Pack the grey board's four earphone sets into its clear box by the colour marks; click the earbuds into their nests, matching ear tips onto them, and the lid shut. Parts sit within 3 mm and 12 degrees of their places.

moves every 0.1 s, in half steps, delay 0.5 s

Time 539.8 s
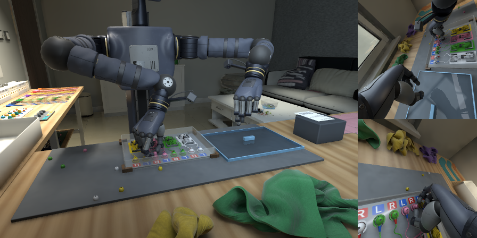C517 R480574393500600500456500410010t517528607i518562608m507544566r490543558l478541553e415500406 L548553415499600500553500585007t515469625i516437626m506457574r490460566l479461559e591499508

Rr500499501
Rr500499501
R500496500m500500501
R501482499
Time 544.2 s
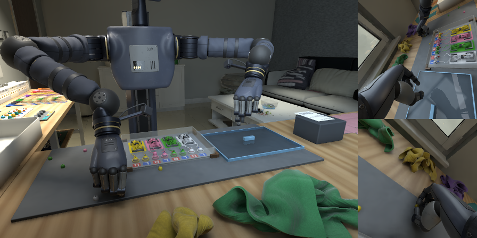C517 R465578355500600500532500405000t517535607i518556609m507543574r490540566l479539560e387499406 L548553415499600500553500585007t515469625i516437626m506457574r490460566l479461559e591499508

Ri501491495m500500497r500500497l500500498
Rm500500497r500500497l500500498
R500496500t501507497i500493496m500500497l500500498
R500484500t500506497i499494496m500500497r499501498l500501498
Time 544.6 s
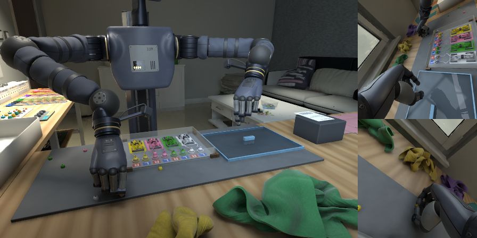C517 R465578355500600500531500405000t518535605i520555607m507543571r490540563l479539557e387499406 L548553415499600500553500585007t515469625i516437626m506457574r490460566l479461559e591499508

R500464500t500505498i499495497m500500497
R500444503m500501498l500501499
R508442524500514508500t501504498i500496497r500501499l500501499e513462498
R518458557498536523500m500501499e556460492
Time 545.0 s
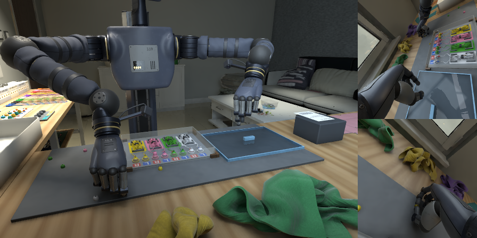C517 R465578355500600500531500405000t518536606i521554608m507544567r491540559l479540554e387499406 L548553415499600500553500585007t515469625i516437626m506457574r490460566l479461559e590499508

R528478588497554535500r500502499e604466490
R533492606500566544500
R533500612503570547500i501496498
R533504609506570546500m500500501
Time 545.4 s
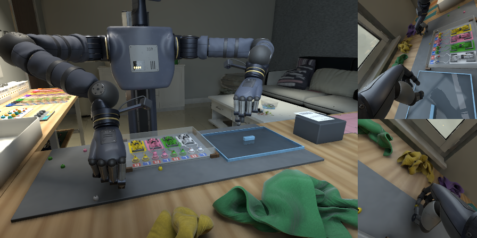C517 R465571355500600500532500405000t518535606i520555608m507544563r490541557l479541552e385496406 L548553415499600500553500585007t515469625i516437626m506457574r490460566l479461559e591499508

R525514588507556537500
R515528552507532522500t500504498r500500501
R504530522503514511500l500500501
R500516508502506504500
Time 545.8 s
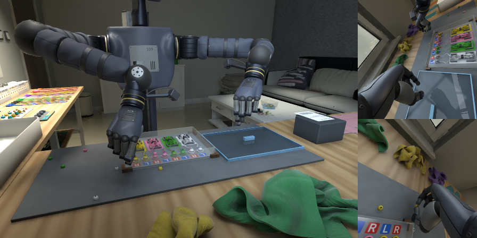C517 R469565371479598503496502400000t518535606i519555608m507545563r490543556l478542551e404489405 L548553415499600500553500585007t515469625i516437626m506457574r490460566l479461559e591499508

R500504503e507494501
Re503492503
hold
hold
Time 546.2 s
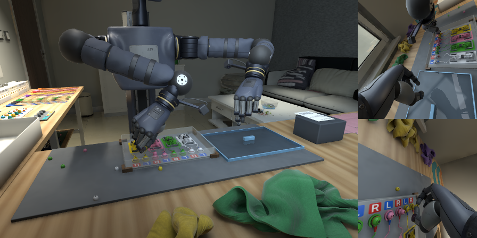C517 R473568390459589519458500409000t518535606i519555608m507545563r490543556l478542551e428496409 L548553415499600500553500585007t515469625i516437626m506457574r490460566l479461559e590499508

hold
hold
hold
R500500500
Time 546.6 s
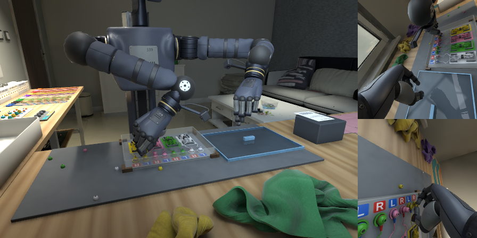C517 R473570391458588521456500410000t518535606i519555608m507545564r490543557l478542552e430497409 L548553415499600500553500585007t515469625i516437626m506457574r490460566l479461559e591499508

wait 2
R499504499
R497508500
R497510500
R499508499
R500506500
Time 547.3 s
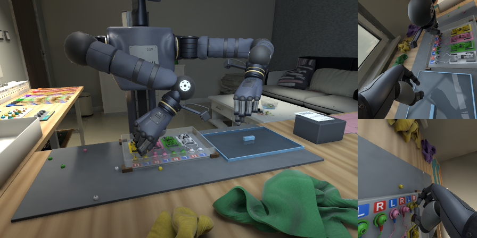C517 R473570391458588521456500410000t518535606i519555608m507545564r490543557l478542552e430497409 L548553415499600500553500585007t515469625i516437626m506457574r490460566l479461559e590499508

R499506501
hold
R496502502
hold
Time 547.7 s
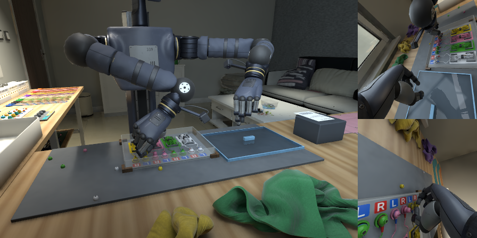C517 R473571391458588521456500410001t518534606i519555608m507545564r490543557l478542552e430497409 L548553415499600500553500585007t515469625i516437626m506457574r490460566l479461559e590499508

R496500502499500499500
R494500503495500490500
R493500502491500481500
R493500502488500475500
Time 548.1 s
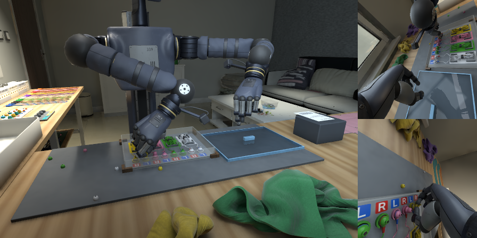C517 R473572391458588521456500410001t518534606i519555608m507545564r490543557l478542552e430498409 L548553415499600500553500585007t515469625i516437626m506457574r490460566l479461559e591499508

R494500503488500472500
R496500502486500471500t500504498m500500501
R496500502486500471500
R496500502486500471500
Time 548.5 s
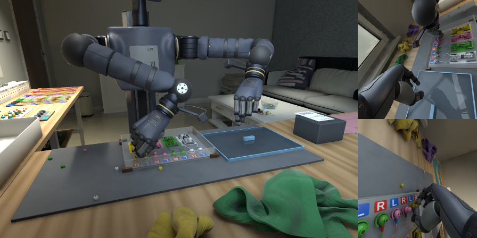C517 R472572391462591518456500410001t518534606i519555608m507545564r490543557l478542552e428498409 L548553415499600500553500585007t515469625i516437626m506457574r490460566l479461559e590499508

R497500500488500472500
R499502501491500481500
R500502500494500489500
R501504499497500494500
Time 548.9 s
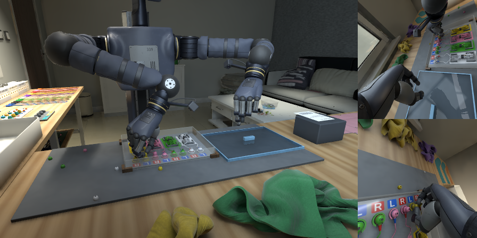C517 R472573391482598509456500410001t518534606i519555608m507545564r490543557l478542552e418497406 L548553415499600500553500585007t515469625i516437626m506457574r490460566l479461559e590499508

R501504499
R501504499
R501504499
R503504497
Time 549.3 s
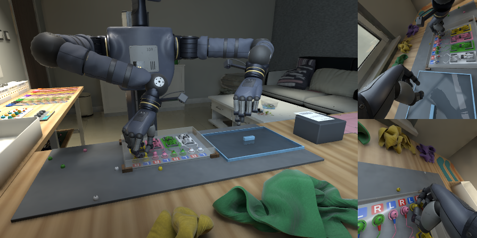C517 R472573391498600500456500410001t518534606i519555608m507545564r490543557l478542552e410497405 L548553415499600500553500585007t515469625i516437626m506457574r490460566l479461559e591499508

hold
hold
hold
R501502499
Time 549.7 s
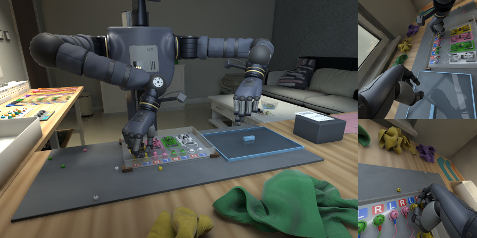C517 R472573391500600500456500410001t517534606i519555608m507545564r490543557l478542552e409497405 L548553415499600500553500585007t515469625i516437626m506457574r490460566l479461559e591499508

hold
hold
hold
R501504499
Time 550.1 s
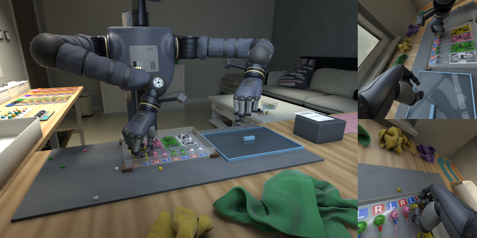C517 R473573391500600500456500410001t517534606i519555608m507545564r490543557l478542552e409498405 L548553415499600500553500585007t515469625i516437626m506457574r490460566l479461559e591499508

R500504500
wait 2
R499504501
R500504500
R501504499
Re506494500
R504504498
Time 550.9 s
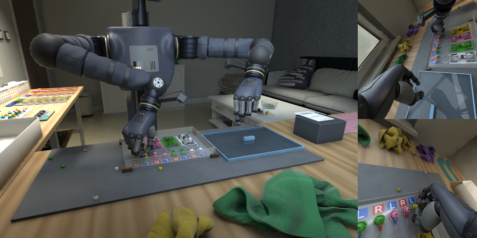C517 R473574391500600499456500410001t517534606i519555608m507545564r490543557l478542552e409498405 L548553415499600500553500585007t515469625i516437626m506457574r490460566l479461559e591499508

hold
hold
hold
hold
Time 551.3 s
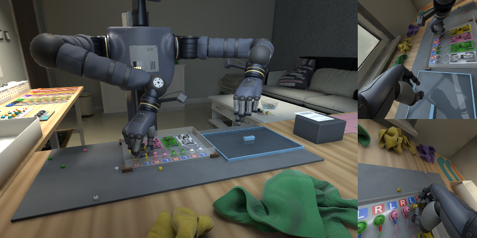C517 R473574391500600500456500410001t517534606i519555608m507545564r490543557l478542552e409498405 L548553415499600500553500585007t515469625i516437626m506457574r490460566l479461559e590499508

hold
R500500500
hold
hold
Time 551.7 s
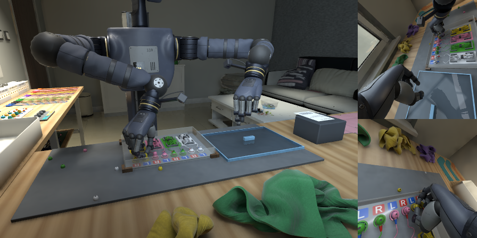C517 R473574391500600500456500410001t517534606i519555608m507545564r490543557l478542552e409497405 L548553415500600500553500585007t515469625i516437626m506457574r490460566l479461559e591499508

hold
R500500500
hold
hold
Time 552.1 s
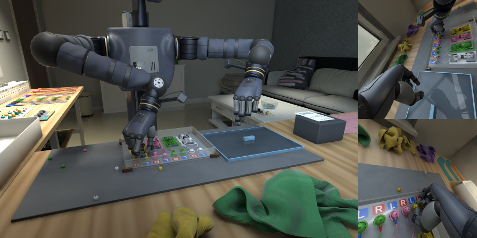C517 R473574391500600500456500410001t517534606i519555608m507545564r490543557l478542552e409497405 L548553415499600500553500585007t515469625i516437626m506457574r490460566l479461559e591499508

hold
Rt501503500i500497498
Rt500501500i500499500
Rt500499500i500501500
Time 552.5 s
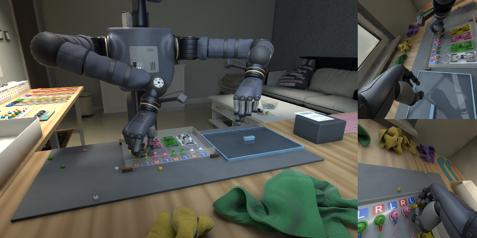C517 R473573391500600500456500410001t517534606i519555608m507545564r490543557l478542552e409497405 L548553415499600500553500585007t515469625i516437626m506457574r490460566l479461559e591499508

Rt500497500i500503500
Rt500495501i500504500
Rt500495500i500506500
Rt500496500i499508500m500499505r500498504l501498503
Rt500498499m500499507r500499504l500499503
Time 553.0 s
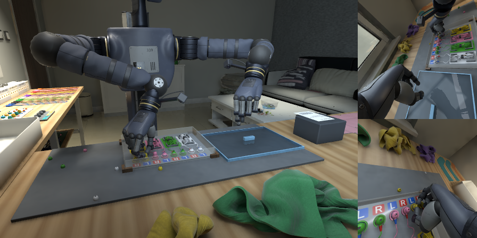C517 R473573391500600500456500410001t517534607i519556608m507545564r490543557l478542552e409497405 L548553415499600500553500585007t515469625i516437626m506457574r490460566l479461559e591499508

Ri499503500m500499507r500499504l501498505
Rm499500505r500500504
Rr500500503l501499504
Rr500500502l500500502
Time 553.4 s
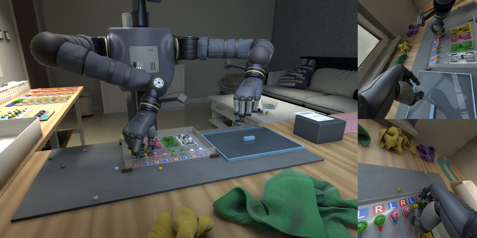C517 R473574391500600500456500410008t517530607i519560608m507545564r490543557l478542552e409497405 L548553415499600500553500585007t515469625i516437626m506457574r490460566l479461559e591499508

Rm500500501r500500502l500500502
hold
Rr500499501
R500496500r500499501
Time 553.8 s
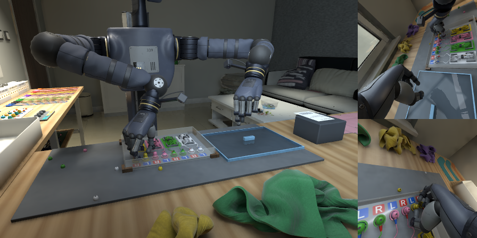C517 R473574391500600500456500410012t517528606i518566608m507543572r490541562l479539557e409497405 L548553415499600500553500585007t515469625i516437626m506457574r490460566l479461559e591499508

R501484499
R503474503
R508478518
R510488528
R508504524
R505516513
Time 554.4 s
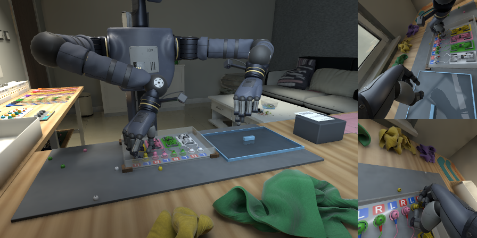C517 R473573391500600500456500410012t517528606i518566608m506543574r490540566l479539560e409497405 L548553415499600500553500585007t515469625i516437626m506457574r490460566l479461559e591499508

R500522506
R499520501
R499516501
hold
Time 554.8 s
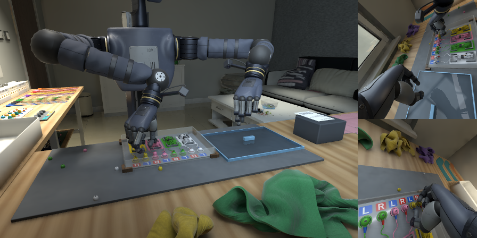C517 R474569394500600500456500410012t517528606i518566608m506543574r490540566l479539560e410495405 L548553415499600500553500585007t515469625i516437626m506457574r490460566l479461559e591499508

Ri499501502
R500512503i499502503
hold
R500514503i499502504
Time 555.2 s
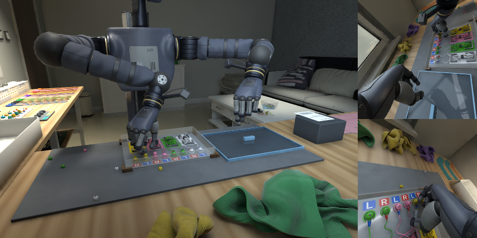C517 R475572395500600499456499410012t517528606i518565606m506543574r490540566l479539560e412497405 L548553415499600500553500585007t515469625i516437626m506457574r490460566l479461559e591499508

R500518503i499502504
hold
Ri499503505
hold
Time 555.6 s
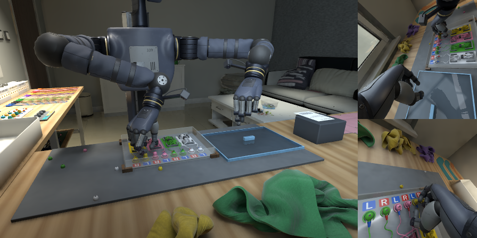C517 R475572395500600498456499410012t517528606i518565606m506543574r490540566l479539560e412497405 L548553415499600500553500585007t515469625i516437626m506457574r490460566l479461559e591499508

hold
R499502501i498503505
R497490497i498503506e494486500 Le500498500
R489490482
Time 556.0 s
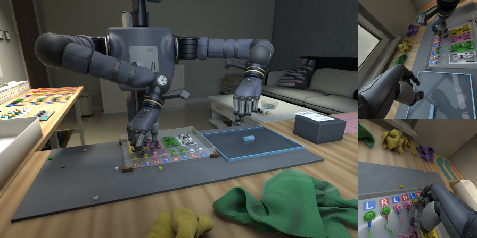C517 R475572395500600498456498410012t517528606i518565606m506544574r490540566l479539560e412497405 L548553415500600500553500585007t515469625i516437626m506457574r490460566l479461559e591499508

R482496470
R486498476i500500499
Ri501498496
hold
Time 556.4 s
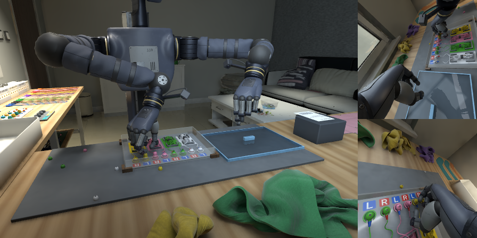C517 R475572395500600498456499410012t517528606i517565608m506544574r490540566l479539560e412497405 L548553415499600500553500585007t515469625i516437626m506457574r490460566l479461559e591499508

Rt500501500
R500500500
hold
hold
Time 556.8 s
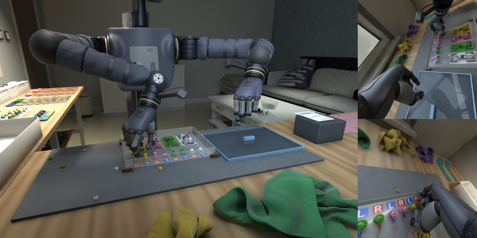C517 R472570391500600500456500410013t517528606i517568612m506544574r490540566l479539560e409495405 L548553415500600500553500585007t515469625i516437626m506457574r490460566l479461559e591499508

hold
R500512500
R500524500
R500520500
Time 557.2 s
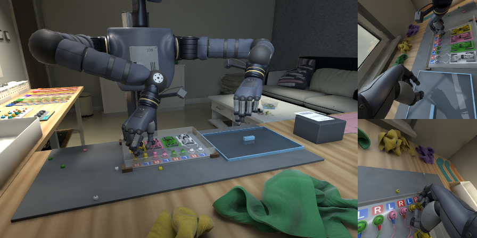C517 R473570391500600500456500410012t517528606i517566608m506544574r490540566l479539560e409495405 L548553415499600500553500585007t515469625i516437626m506457574r490460566l479461559e591499508

hold
hold
hold
Rt500504500i500494499
